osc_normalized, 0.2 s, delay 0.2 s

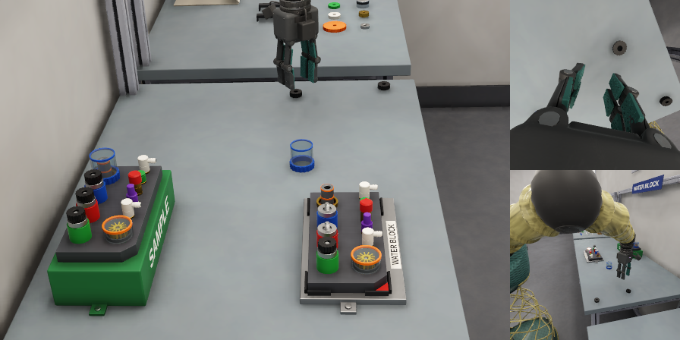R 609 -528 946, 1 2 -100, -99 -13 -1, 45. Camera 1275 919 1684, -31 -80 -52, -92 39 -5

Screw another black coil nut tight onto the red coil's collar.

[-0.040, -0.110, -0.049, 0.003, -0.005, 0.194, 0.20]
